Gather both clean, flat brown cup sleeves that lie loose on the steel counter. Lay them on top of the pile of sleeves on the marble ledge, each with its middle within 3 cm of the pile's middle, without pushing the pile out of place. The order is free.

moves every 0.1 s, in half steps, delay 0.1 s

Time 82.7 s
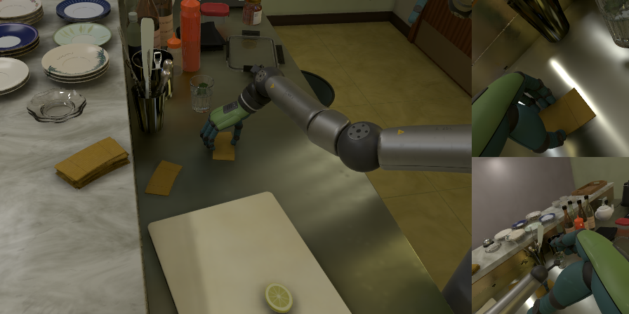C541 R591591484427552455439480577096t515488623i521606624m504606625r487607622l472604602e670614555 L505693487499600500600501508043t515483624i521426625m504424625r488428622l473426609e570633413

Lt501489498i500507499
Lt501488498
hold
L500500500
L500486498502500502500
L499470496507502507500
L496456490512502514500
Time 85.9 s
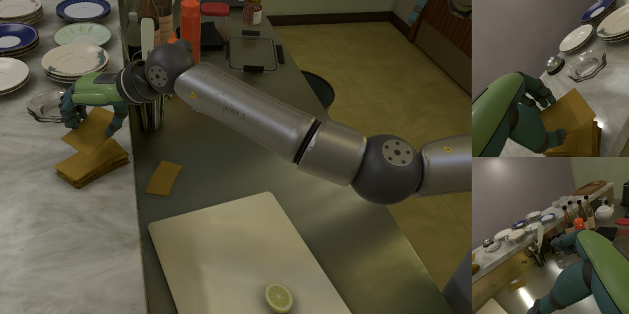C541 R591591484427552455439480577096t515488623i521606624m504606625r487607622l472604602e670614555 L445625412473596511590529468043t515483624i521426625m504424625r488430622l473429609e557600362

L480528489497502496500
L493514495498500498500
hold
hold
hold
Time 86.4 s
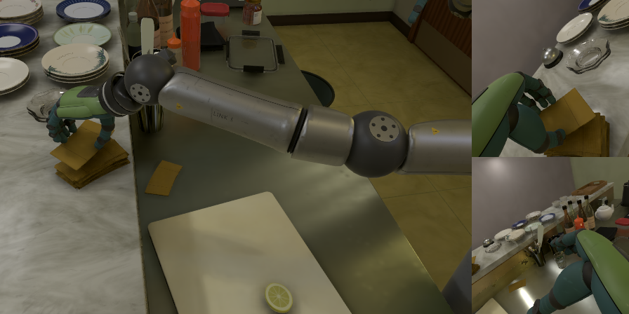C541 R591591484427552455439480577096t515488623i521606624m504606625r487607622l472604602e670614555 L442629410476597509591525466043t515483624i521426625m504424625r488430622l473429609e555599374

L500504498500498500500
L500508500500496498500
L500512500500496498500
L500512500500496498500
L500512498498494498500
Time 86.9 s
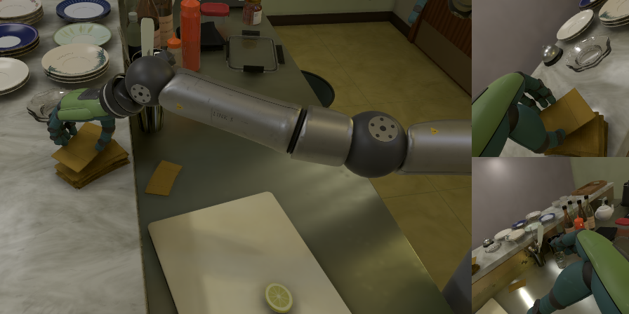C541 R591591484427552455439480577096t515488623i521606624m504606625r487607622l472604602e670614555 L442631410477597508592524468043t515483624i521426625m504424625r488430622l473429609e555600374

L500510500497494496500
L500510500
L500510500500496498500
L500512500500494498500
L500512502
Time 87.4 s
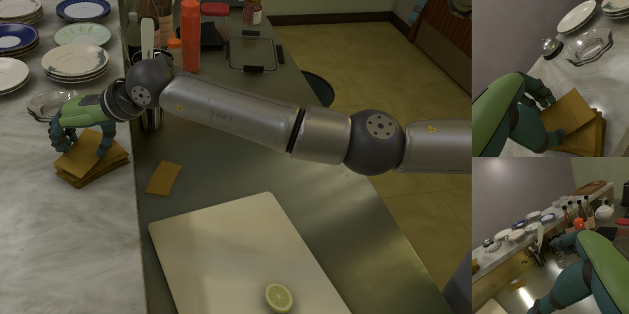C541 R591591484427552455439480577096t515488623i521606624m504606625r487607622l472604602e670614555 L442634409479598506594522473043t515483624i521426625m504424625r488430622l473429609e555600376

L500510500
L500500500
hold
hold
hold
hold
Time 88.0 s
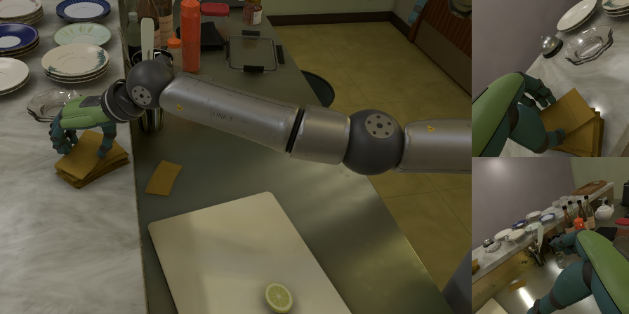C541 R591591484427552455439480577096t515488623i521606624m504606625r487607622l472604602e670614555 L442635409480598506594521473043t515482624i521426625m504423625r488430622l473429609e555600377

hold
L500498498
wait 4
L502500502500502498500
L502502502
L500506500
